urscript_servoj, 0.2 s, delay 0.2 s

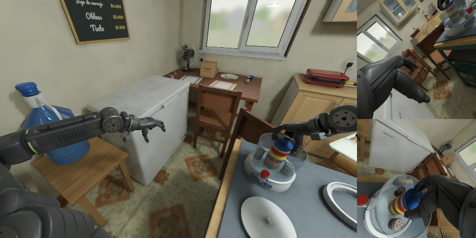R joints 104 35 -106 77 107 -50 -8, 631 -125 192, -1 -2 -100, 69 72 -2, 61, tips 13 3 104, 20 75 106, 5 76 105, -8 34 55, -18 33 48. L joints 107 99 -112 124 83 -33 2, 457 350 159, 28 -12 -95, -87 39 -31, 72, tips 12 3 104, 20 -81 105, 5 -82 105, -9 -34 55, -18 -33 50. Torso joints 690. Base. Head 30 35. Camera 129 44 557, 71 40 -58, 50 -87 0
servoj([1.8207, 0.6149, -1.8472, 1.3477, 1.8724, -0.8699, -0.1461]) # right
rq_move(64) # right
set_thumb([0.013, 0.003, 0.104]) # right
set_index([0.020, 0.075, 0.106]) # right
set_middle([0.005, 0.076, 0.105]) # right
set_ring([-0.008, 0.034, 0.055]) # right
set_little([-0.018, 0.033, 0.048]) # right
servoj([1.8704, 1.7340, -1.9498, 2.1600, 1.4568, -0.5712, 0.0326]) # left
rq_move(27) # left
set_thumb([0.012, 0.003, 0.104]) # left
set_index([0.020, -0.081, 0.105]) # left
set_middle([0.005, -0.082, 0.105]) # left
set_ring([-0.009, -0.034, 0.055]) # left
set_little([-0.018, -0.033, 0.050]) # left
set_torso([0.690])
set_base([0.000, 0.000, 0.0000])
set_head([0.5203, 0.6181])

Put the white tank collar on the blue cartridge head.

servoj([1.6701, 0.4597, -1.6368, 0.9007, 2.2243, -1.2961, -1.1191]) # right
set_thumb([0.012, 0.002, 0.104]) # right
set_index([0.020, 0.076, 0.106]) # right
set_middle([0.006, 0.076, 0.105]) # right
set_little([-0.018, 0.033, 0.049]) # right
servoj([1.8711, 1.7362, -1.9483, 2.1634, 1.4546, -0.5734, 0.0348]) # left
set_base([0.000, 0.000, 0.0002])
set_head([0.5186, 0.6186])
